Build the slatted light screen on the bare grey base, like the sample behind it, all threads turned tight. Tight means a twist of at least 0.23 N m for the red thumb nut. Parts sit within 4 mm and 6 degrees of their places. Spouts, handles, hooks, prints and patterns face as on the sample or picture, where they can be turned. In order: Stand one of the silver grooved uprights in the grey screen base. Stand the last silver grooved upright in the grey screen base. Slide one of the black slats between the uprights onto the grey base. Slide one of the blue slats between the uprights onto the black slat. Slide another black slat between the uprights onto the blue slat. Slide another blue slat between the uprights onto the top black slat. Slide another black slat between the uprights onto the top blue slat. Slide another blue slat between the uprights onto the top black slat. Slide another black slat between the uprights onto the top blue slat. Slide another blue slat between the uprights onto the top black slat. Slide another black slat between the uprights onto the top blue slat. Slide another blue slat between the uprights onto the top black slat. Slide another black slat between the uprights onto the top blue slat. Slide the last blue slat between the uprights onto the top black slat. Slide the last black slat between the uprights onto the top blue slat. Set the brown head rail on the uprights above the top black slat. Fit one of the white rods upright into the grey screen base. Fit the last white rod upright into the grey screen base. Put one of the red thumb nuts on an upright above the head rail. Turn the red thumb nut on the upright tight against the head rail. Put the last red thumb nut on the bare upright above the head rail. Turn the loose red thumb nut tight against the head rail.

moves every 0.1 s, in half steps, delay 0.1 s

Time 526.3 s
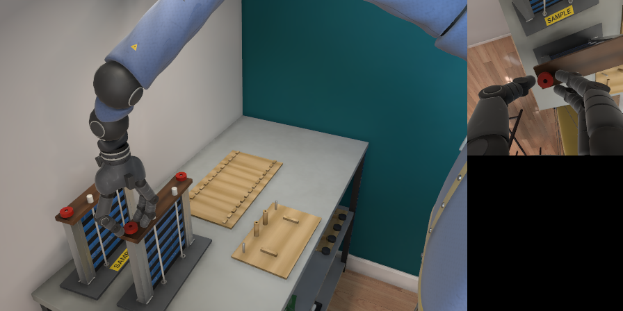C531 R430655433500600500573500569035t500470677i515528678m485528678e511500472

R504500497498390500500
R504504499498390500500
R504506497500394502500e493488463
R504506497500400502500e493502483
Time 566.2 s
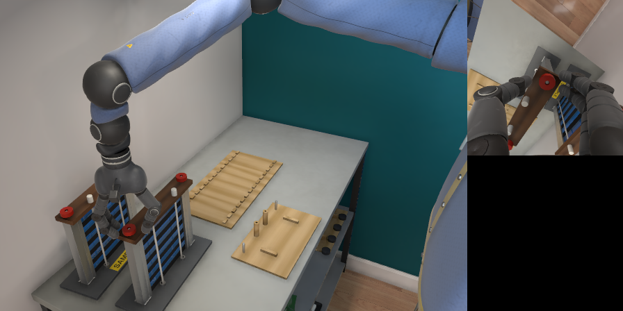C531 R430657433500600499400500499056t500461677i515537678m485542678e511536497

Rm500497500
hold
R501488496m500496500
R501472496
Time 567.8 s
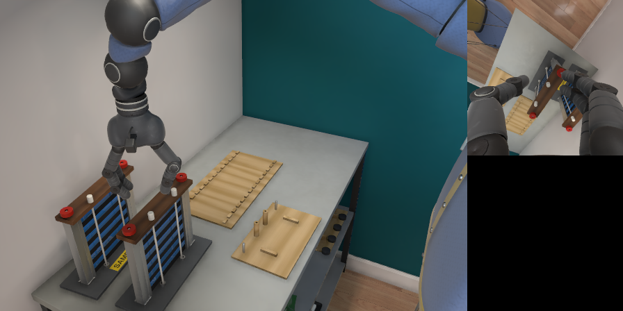C531 R444625427500600499400500499060t500458677i515540678m485541678e522505497

hold
hold
hold
hold
hold
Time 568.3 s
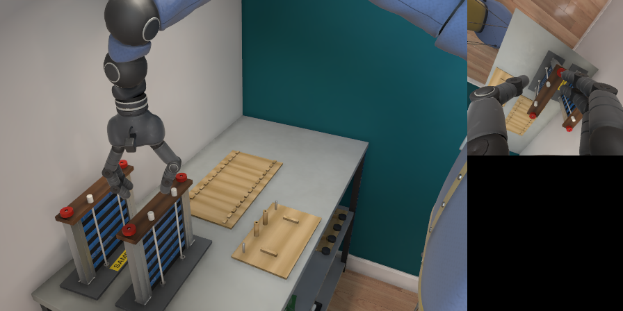C531 R444625428500600499400500499060t500458677i515540678m485541678e522505497

hold
hold
hold
hold
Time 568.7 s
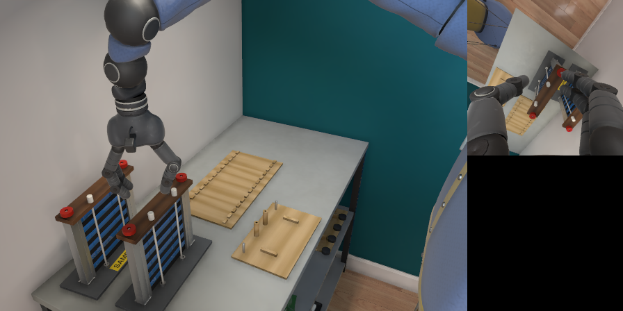C531 R444625428500600499400500499060t500458677i515540678m485541678e522505497

hold
hold
hold
hold
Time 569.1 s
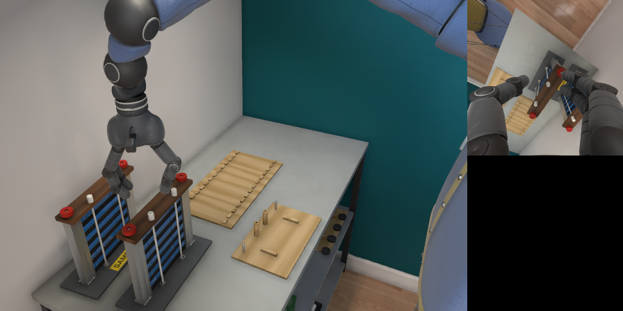C531 R444625428500600499400500499060t500458677i515540678m485541678e522505497

done
